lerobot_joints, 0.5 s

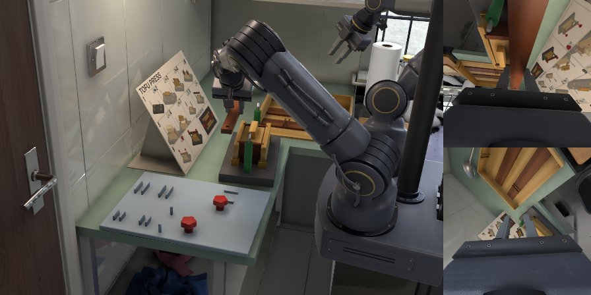R joints 3 -39 -23 123 -30 54 -77, 252 -432 1114, 50 -16 -85, -68 54 -50, 29. L joints -9 48 34 89 -28 39 -29, 478 -131 1005, 10 -53 -84, 98 19 0, 30. Torso joints 526. Base. Camera 2 1231 1598, 32 -84 -45, -93 -37 3
{"right_j1.pos": 2.9, "right_j2.pos": -38.7, "right_j3.pos": -22.7, "right_j4.pos": 123.3, "right_j5.pos": -30.0, "right_j6.pos": 53.8, "right_j7.pos": -76.7, "right_grip.pos": 26, "left_j1.pos": -9.0, "left_j2.pos": 48.2, "left_j3.pos": 34.3, "left_j4.pos": 89.1, "left_j5.pos": -28.1, "left_j6.pos": 39.5, "left_j7.pos": -28.9, "left_grip.pos": 27, "t1.pos": 525.9, "forward.pos": 0.0, "left.pos": 0.0, "turn_left.pos": 0.0}

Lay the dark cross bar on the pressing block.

{"right_j1.pos": 2.8, "right_j2.pos": -38.7, "right_j3.pos": -22.8, "right_j4.pos": 123.3, "right_j5.pos": -30.0, "right_j6.pos": 53.9, "right_j7.pos": -76.8, "right_grip.pos": 26, "left_j1.pos": -22.0, "left_j2.pos": 51.1, "left_j3.pos": 29.0, "left_j4.pos": 88.1, "left_j5.pos": -30.4, "left_j6.pos": 34.7, "left_j7.pos": -17.0, "left_grip.pos": 23, "t1.pos": 525.9, "forward.pos": -0.1, "left.pos": 0.1, "turn_left.pos": 0.0}
